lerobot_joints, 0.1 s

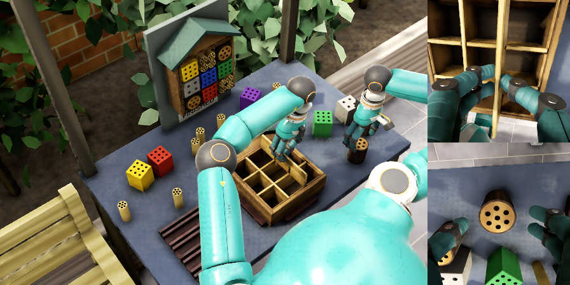R joints 126 130 -92 134 106 -90 -60, 307 -422 98, -1 0 -100, 1 100 0, 71, tips 0 -45 146, 12 43 147, -12 43 147. L joints 140 4 -80 63 -72 97 -3, 397 -197 119, 3 14 -99, 0 -99 -14, 0, tips 0 8 145, 12 -9 147, -12 -9 146. Torso joints 373. Base. Camera -215 451 1222, 54 -36 -76, -61 -79 -5
{"right_j1.pos": 125.9, "right_j2.pos": 130.1, "right_j3.pos": -92.1, "right_j4.pos": 133.7, "right_j5.pos": 105.7, "right_j6.pos": -90.1, "right_j7.pos": -59.8, "right_grip.pos": 56, "right_thumb_x.pos": 0.0, "right_thumb_y.pos": -44.7, "right_thumb_z.pos": 145.7, "right_index_x.pos": 11.5, "right_index_y.pos": 43.1, "right_index_z.pos": 146.6, "right_middle_x.pos": -11.5, "right_middle_y.pos": 43.1, "right_middle_z.pos": 146.6, "left_j1.pos": 140.2, "left_j2.pos": 4.3, "left_j3.pos": -80.4, "left_j4.pos": 62.7, "left_j5.pos": -72.0, "left_j6.pos": 96.6, "left_j7.pos": -2.5, "left_grip.pos": 0, "left_thumb_x.pos": 0.0, "left_thumb_y.pos": 8.0, "left_thumb_z.pos": 144.8, "left_index_x.pos": 11.5, "left_index_y.pos": -8.9, "left_index_z.pos": 146.6, "left_middle_x.pos": -11.5, "left_middle_y.pos": -9.2, "left_middle_z.pos": 145.8, "t1.pos": 372.7, "forward.pos": 0.0, "left.pos": 0.0, "turn_left.pos": 0.0}

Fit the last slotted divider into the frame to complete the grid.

{"right_j1.pos": 125.9, "right_j2.pos": 130.1, "right_j3.pos": -92.1, "right_j4.pos": 133.7, "right_j5.pos": 105.7, "right_j6.pos": -90.1, "right_j7.pos": -59.8, "right_grip.pos": 56, "right_thumb_x.pos": 0.0, "right_thumb_y.pos": -44.5, "right_thumb_z.pos": 144.9, "right_index_x.pos": 11.5, "right_index_y.pos": 43.4, "right_index_z.pos": 146.8, "right_middle_x.pos": -11.5, "right_middle_y.pos": 43.4, "right_middle_z.pos": 146.8, "left_j1.pos": 139.9, "left_j2.pos": 4.2, "left_j3.pos": -80.6, "left_j4.pos": 62.9, "left_j5.pos": -72.2, "left_j6.pos": 96.3, "left_j7.pos": -2.4, "left_grip.pos": 0, "left_thumb_x.pos": 0.0, "left_thumb_y.pos": -13.1, "left_thumb_z.pos": 132.8, "left_index_x.pos": 11.5, "left_index_y.pos": 10.3, "left_index_z.pos": 137.4, "left_middle_x.pos": -11.5, "left_middle_y.pos": 8.7, "left_middle_z.pos": 136.9, "t1.pos": 372.7, "forward.pos": 0.0, "left.pos": 0.0, "turn_left.pos": 0.0}
